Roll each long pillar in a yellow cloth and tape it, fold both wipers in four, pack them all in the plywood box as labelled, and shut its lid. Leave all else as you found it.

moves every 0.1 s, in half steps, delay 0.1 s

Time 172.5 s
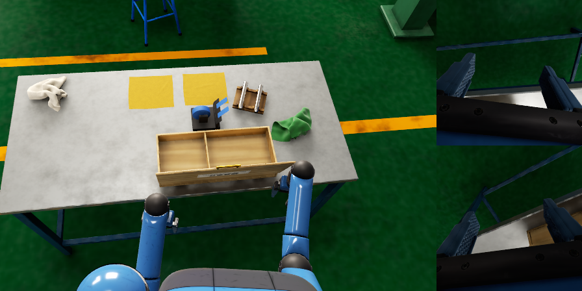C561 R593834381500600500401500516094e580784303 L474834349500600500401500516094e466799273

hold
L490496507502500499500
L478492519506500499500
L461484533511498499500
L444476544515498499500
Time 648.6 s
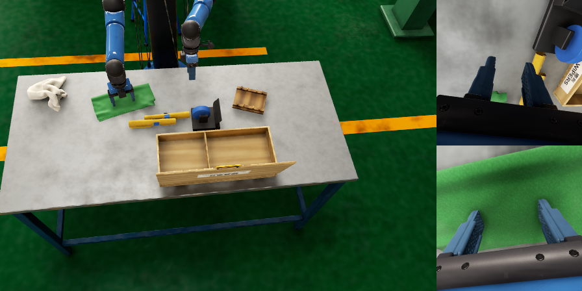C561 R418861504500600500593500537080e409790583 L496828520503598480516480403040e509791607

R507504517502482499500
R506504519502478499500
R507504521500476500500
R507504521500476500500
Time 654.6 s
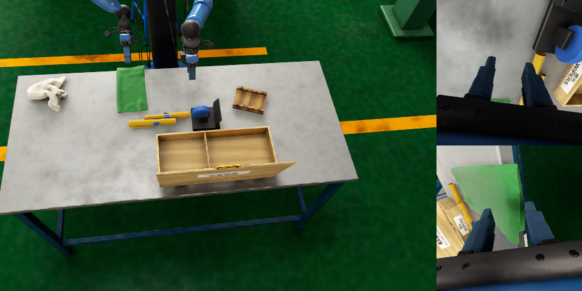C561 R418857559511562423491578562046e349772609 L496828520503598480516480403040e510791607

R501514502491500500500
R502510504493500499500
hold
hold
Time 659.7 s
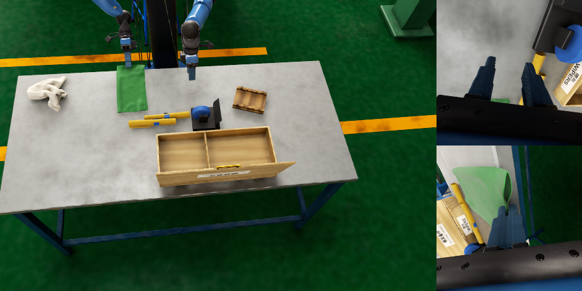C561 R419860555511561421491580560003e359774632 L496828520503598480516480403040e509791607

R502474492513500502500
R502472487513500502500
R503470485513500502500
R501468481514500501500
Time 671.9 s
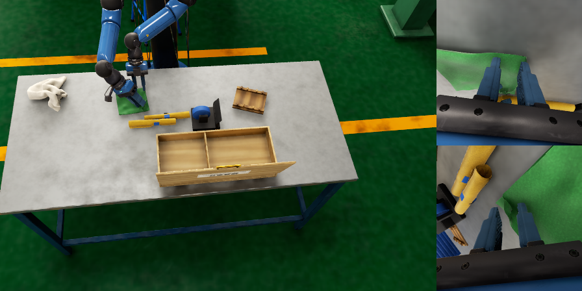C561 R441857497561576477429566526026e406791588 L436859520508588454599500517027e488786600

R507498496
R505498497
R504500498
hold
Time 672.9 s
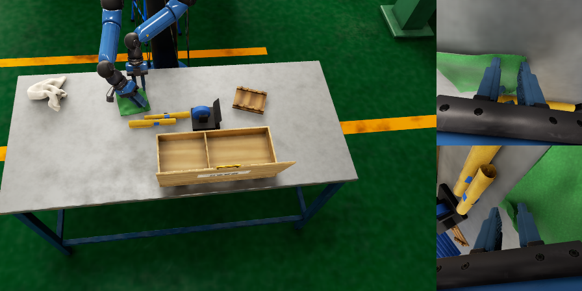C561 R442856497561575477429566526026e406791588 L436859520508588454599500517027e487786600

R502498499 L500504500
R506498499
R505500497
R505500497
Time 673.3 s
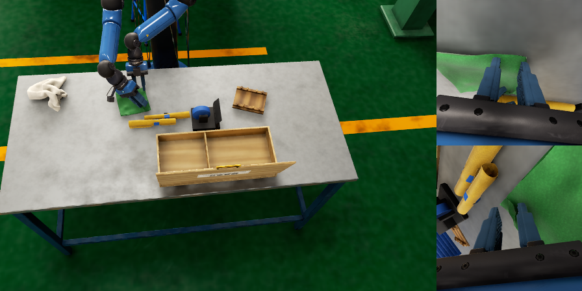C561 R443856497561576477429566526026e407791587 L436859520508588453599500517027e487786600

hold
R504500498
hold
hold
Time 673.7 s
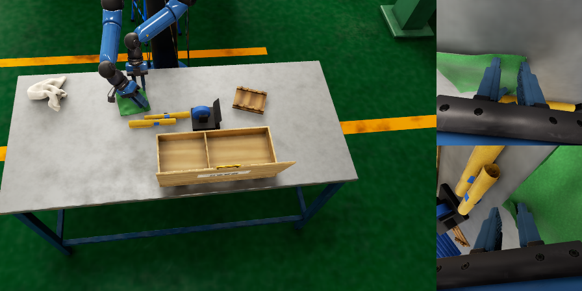C561 R444856496561575477429566526026e407791587 L436859520508588453599500517027e487786600

hold
R500500500500500500494
hold
hold
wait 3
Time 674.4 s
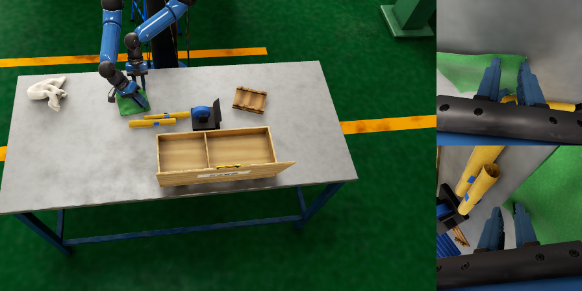C561 R444856496561575477429566526020e407791587 L436859520508588453599500517027e487786600

R498500501500500500494
R496502502
R496504502500500500495
R496504500
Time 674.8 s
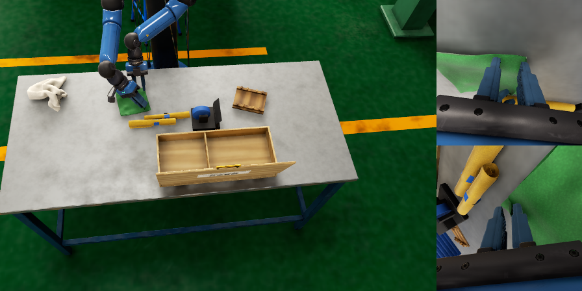C561 R443856497561576477429566526008e407791587 L436859520508588453599500517027e487786600

R494504501500500500493
R494504501
R496504502
R496504502
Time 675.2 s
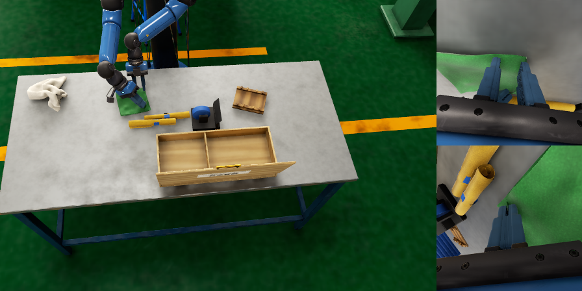C561 R442857497561575477429566526002e406791587 L436859520508588453599500517027e487786600

hold
hold
hold
R499500498
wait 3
L500498500503504501500
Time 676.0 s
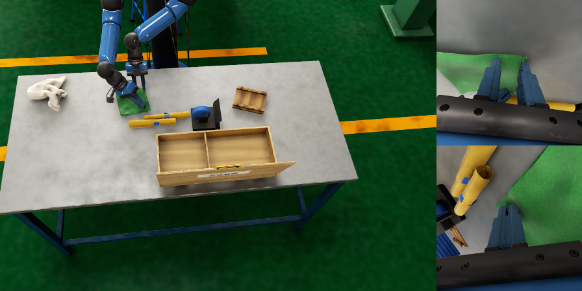C561 R442858497561575476429566526002e406791587 L436859520508588453599500517027e487786600

L499494498503508501500
L500494496503516501500
L499494494500524500500
L497494495497530499500
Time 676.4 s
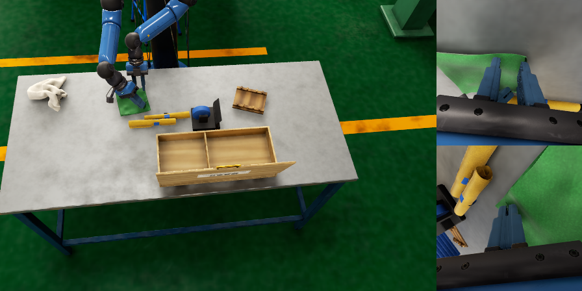C561 R442858497561575477429566526002e406791587 L436858519504589455600500508027e490787600

L497496495496532500500
L499500494494532501500
L499502494492530502500
L499504498494520501500
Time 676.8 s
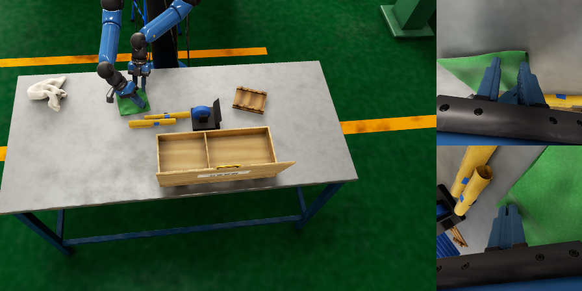C561 R442858497561575477429566526002e406791587 L435858518493587452599500484027e494788603

L499506498498508501500
L500506500500502500500
L500506500
hold
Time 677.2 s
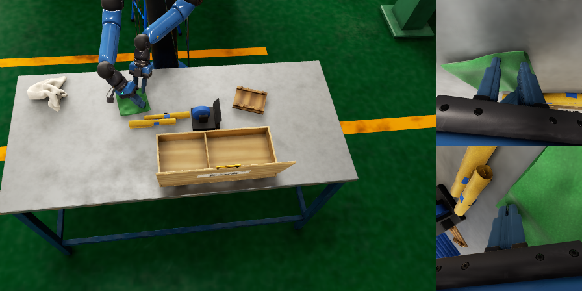C561 R442858497561576477429566526002e406791587 L435859518489586451597500478027e494789604

hold
R500496500502500504500
R502494499504500507500
R504492498508498511500
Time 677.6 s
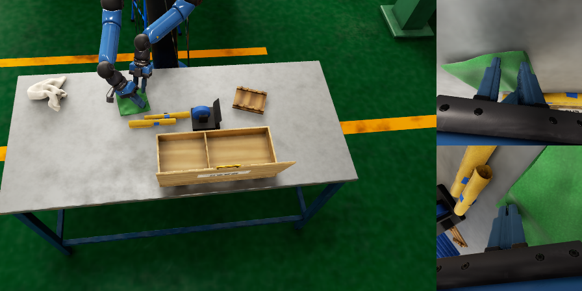C561 R442857497560577477428564527002e407791587 L435859518489586450597499478027e494789604

R505490497510498515500
R506490499511498517500
R508492498510498519500
R508494498512498523500
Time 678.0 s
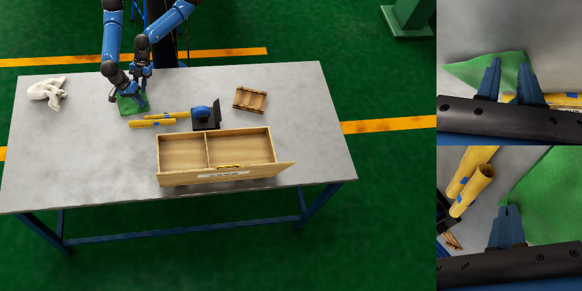C561 R443855497551584484421553530002e408790584 L435859518489586450597499478027e494789604

R508496498513498525500
R510496497512498523500
R510500497512498523500
R510500497513498525500
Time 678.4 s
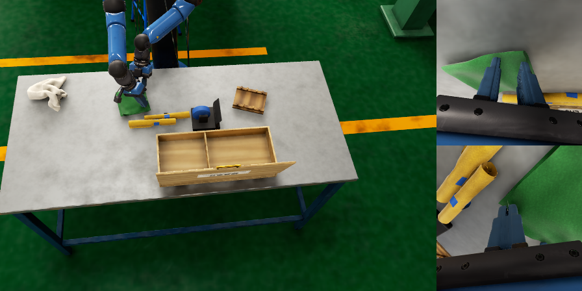C561 R445855496535593493413536533002e411788578 L435859518489586450597499478027e494789603

R510502497513500525500
R512504496513500525500
R510504497513498525500
R510504497512498523500
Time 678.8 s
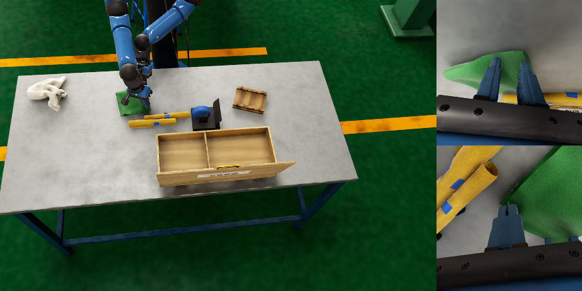C561 R447855496517598503408515535002e417785569 L435859518489586450597499478027e494789603

R510506497512500523500
R510506497513500520500
R509506495512500518500
R507506496510502515500 L499504503503500501497
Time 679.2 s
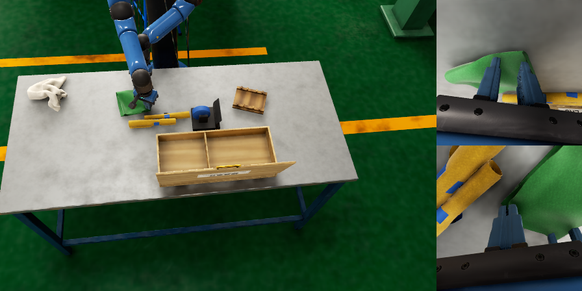C561 R449857496501599513406496535002e423779560 L435859518489586450597499478027e494789603

R505504497506502511500 L499504503503500501509
R503502496503500505500
hold
hold
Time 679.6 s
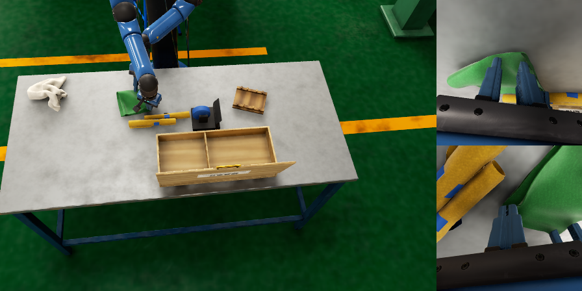C561 R450858495493598518407487535002e426776556 L435859518489586451597499477025e494789603

hold
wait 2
L502498504
L502490508500502500500
R502500499 L506480511500504500500
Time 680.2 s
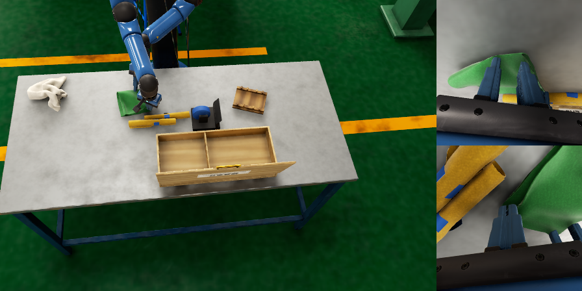C561 R450858495494598517407488535002e426776556 L435858518489586451597499477026e495789604

L508474511
L513472511502502499500
L517474514
L518476513503502501500
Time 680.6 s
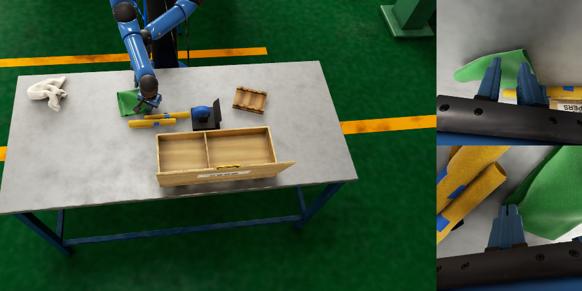C561 R450858495494598517407488535002e426776556 L437853521488587452597499475026e499790608

L520476512504502500500
L520476512505500497500
L520478512505500497500
L522478511506500499500
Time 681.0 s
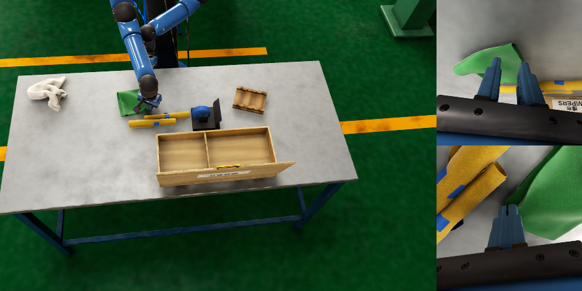C561 R450858495494598517407488535002e426776556 L442847524488588455597499474026e502791611

L522478511506500499500
L522478511506500499500
L523480508505500497500
L519484506504500498500
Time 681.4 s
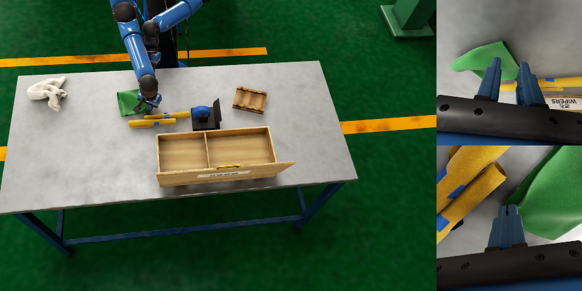C561 R450858495494598517407488535002e426776556 L447842526489590459596500474026e504792612

L514488504
L506494503502500499500
L501498502
hold
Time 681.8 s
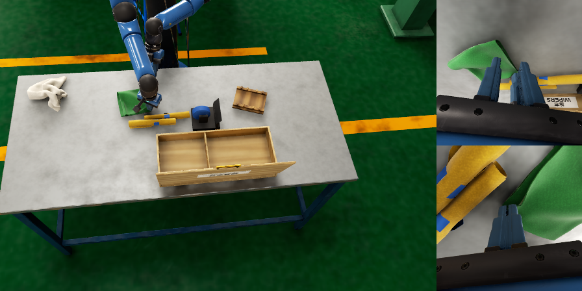C561 R450858495494598517407488535002e426776556 L449840527490591460596500474026e505792613

hold
R500490500499500498524 L505496502500502500500
R498480501495500496533 L514494504502504499500
R493470499492502493500 L522492506502506499500
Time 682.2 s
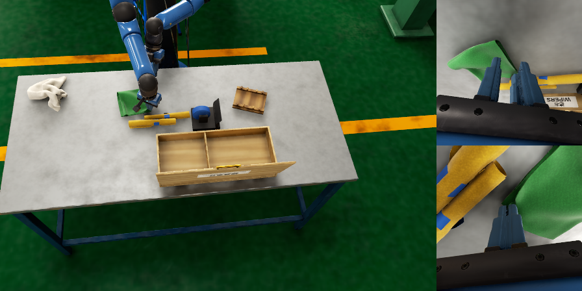C561 R450856495496599515407490535012e425778558 L450840527489591461596499472026e505792613

R488462502490504494528 L527490508502510499500
R482462505491514496500 L530488509502510499500
R481468506492524498505 L532488508502510499500
R480472504493530499500 L531490506502510499500
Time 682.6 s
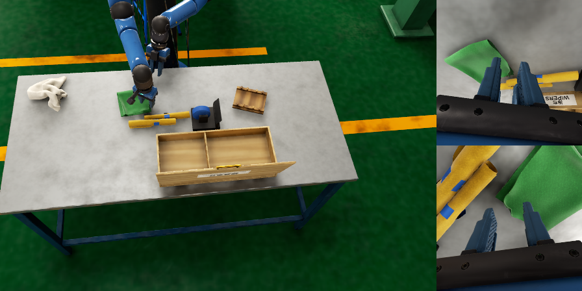C561 R446848496500600508411496545045e420783566 L457837529487592463594499465026e509792617

R477474503493532499505 L530490504502510499500
R475478504493530499500 L530490504502510499500
R475482504495530498503 L529488503502510499500
R473486505496530500500 L529488503502512499500
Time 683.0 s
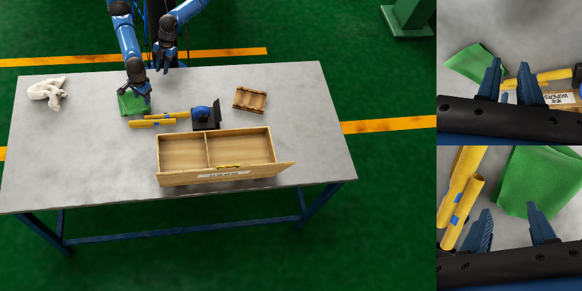C561 R441843496503600503424500565053e417786571 L463835530484593465591500458026e511793619

R473488505496530502503 L530490502500512500500
R474492507498530501500 L530490502500512500500
R473492505498530501503 L530490502500512500500
R472492506498530501500 L530490500500512500500
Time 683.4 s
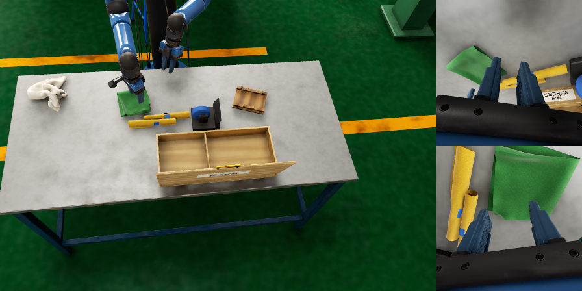C561 R435841498502600500441501581059e414787575 L470833530481593467586500449026e512793622

R469492505496532502503 L530490500500514500500
R469494505496532500500 L530490500500514500500
R470496507497530499500 L530490500499512498500
R475498504498524501500 L525492500499510498500
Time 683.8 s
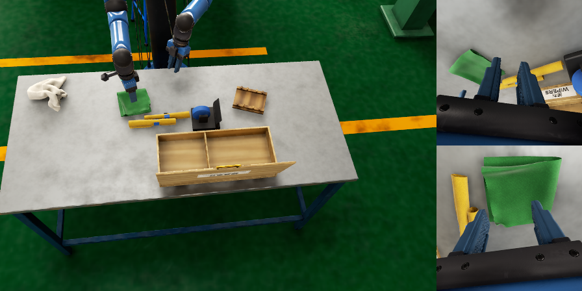C561 R428839499502600497462504593062e412789579 L477831530478592469581500441026e513793623

R483498502498516501500 L518494499500506500500
R489500501500508500500
R496500500500502500503
R500500500 L500500500
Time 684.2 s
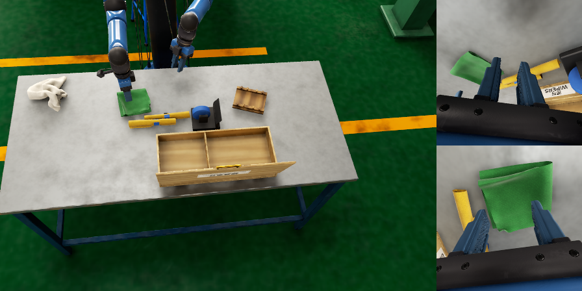C561 R426839499501600496470504595062e411789580 L479830530477592470579500439026e513793623

hold
hold
R500498500500500500503
hold
R500500500
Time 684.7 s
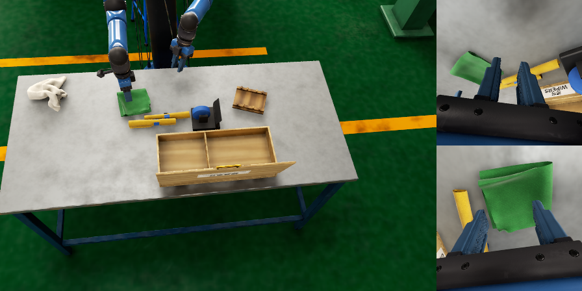C561 R426839499501600496469504595065e411789580 L479830530477593470579500439026e513793623

hold
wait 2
R505508504501500502500
R507520508503500501500
R510532510503500501500
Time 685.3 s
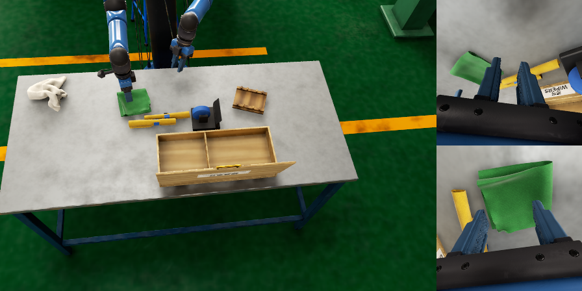C561 R427842500501600497469503595065e411789580 L479830530477593470579500439026e513793623

R513540511503500501500
R513542511503500501500
R509544509503500501500
R507546508
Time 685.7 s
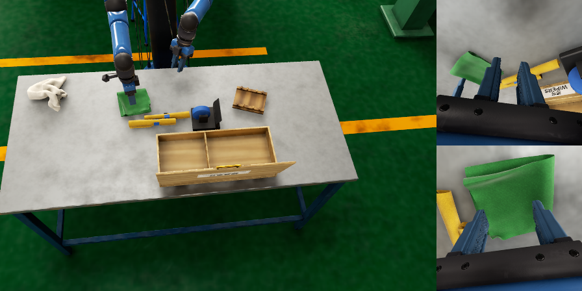C561 R429851502500600500469500595065e412789580 L479830530477593470579500439026e513793623

R505544504
R504536503
R503524501
R500512500
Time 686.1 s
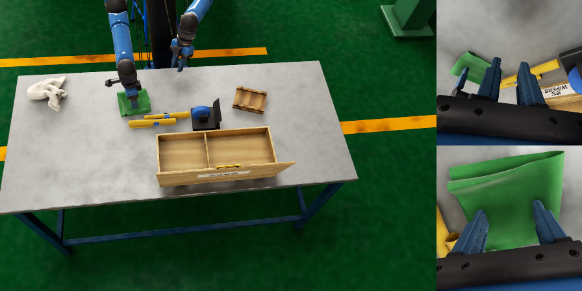C561 R430859503500600500469500595065e412789580 L479830530477593470579500439026e513793623

hold
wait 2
R501500502
R500502500
R500502500
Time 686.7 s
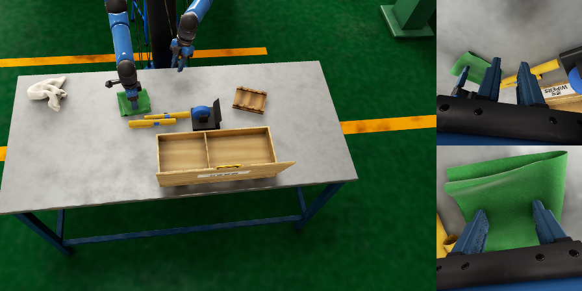C561 R430860503500600500469500595065e412789580 L479830530477592470579500439026e513793623

R500502500
hold
R500502500500500500497
R496500500500500500509
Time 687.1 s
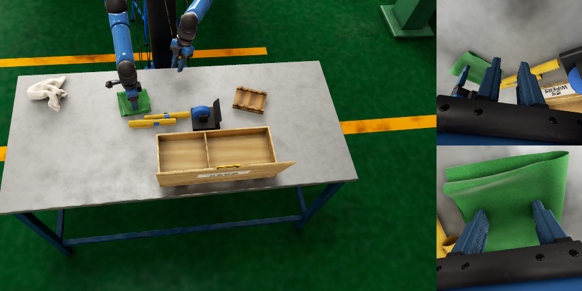C561 R430860503500600500469500595065e412789580 L479830530477593470579500439026e513793623

R489500501500502500500
R482502501
R474502498500502500500
R467502498500504500500
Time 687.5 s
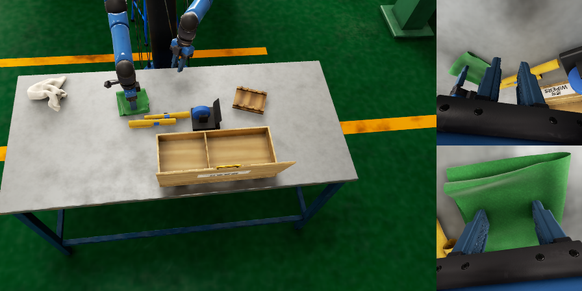C561 R427860503500600499470501595064e411789580 L479830530477592470579500439026e513793623

R461502499500504500500
R459502500500504500500
R459502500501504502500
R459504500501504502500
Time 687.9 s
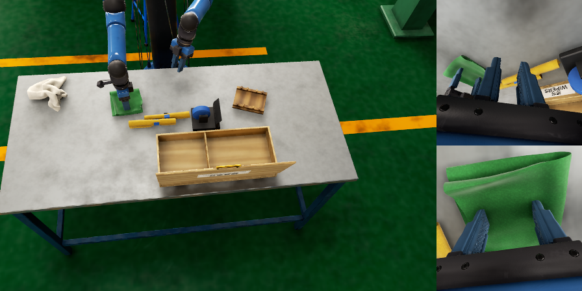C561 R419860502500600499473501596064e409789581 L479830530477592470579500439026e513793623

R459504500500504500500
R459504500500504500500
R459504500501504502500
R459504500501504502500
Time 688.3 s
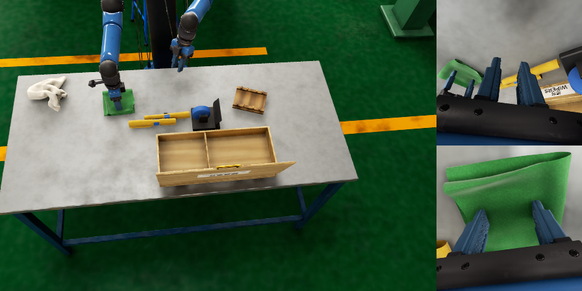C561 R410861502500600499476501597064e407789581 L479830530477592470579500439026e513793623

R459504500500504500500
R459504500500504500500
R458504498501504502500
R458504498501504502500
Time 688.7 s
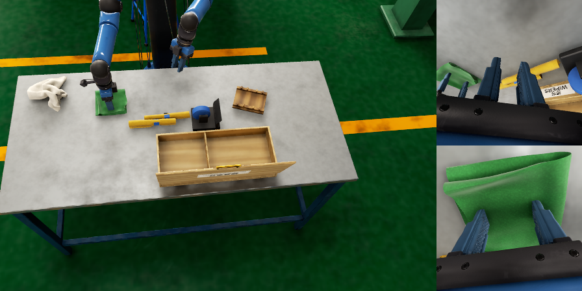C561 R401861501500600499479501598064e405789580 L479830530477592470579500439026e513793623

R459504500500504500500
R459504500500504500500
R458504498501504502500
R461504499501504502500
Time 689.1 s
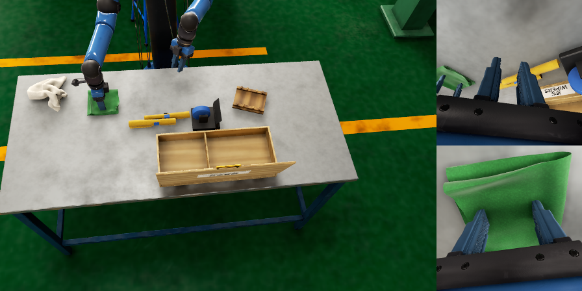C561 R392861501500600499482501598064e403789579 L479830530477592470579500439026e513793623

R463504499500504500500
R468504499
R477504499500502500500
R487504500
